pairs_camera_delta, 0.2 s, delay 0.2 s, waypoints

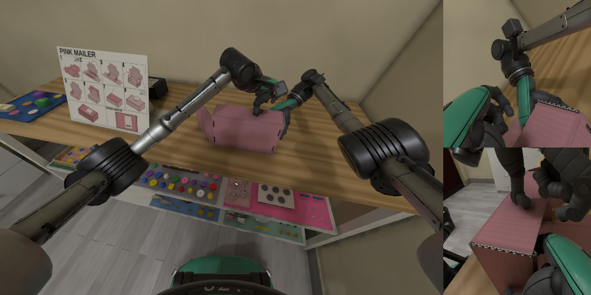R 192 -44 537, -8 99 12, -98 -10 16, 40, tips 15 27 125, 24 87 125, 6 78 126, -9 40 66, -21 39 59. L 152 -131 499, 17 52 84, -73 64 -25, 28, tips 16 -17 106, 16 -77 108, 7 -44 74, -10 -41 66, -21 -39 59. Base. Head 0 41. Camera 441, 0 -66 -75

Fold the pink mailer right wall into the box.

R: position x=+7 y=+1 z=+3 rotation rx=+0.9 ry=-1.0 rz=+7.9 grip=-11 thumb thumb_x=+0 thumb_y=+2 thumb_z=-1 index index_x=-1 index_y=-8 index_z=+1 middle middle_x=+0 middle_y=-8 middle_z=-1 ring ring_x=-1 ring_y=+0 ring_z=-2 little little_x=+0 little_y=+0 little_z=-2 | L: position x=+0 y=+9 z=+9 rotation rx=+0.0 ry=+0.4 rz=-0.5 grip=+4 thumb thumb_x=+3 thumb_y=+8 thumb_z=-2 index index_x=+0 index_y=+0 index_z=+0 middle middle_x=+0 middle_y=+0 middle_z=+0 little little_x=+0 little_y=+0 little_z=+0 | base forward=+0 left=+0 turn_left=+0.0 | head pan=-0.1 tilt=+0.0
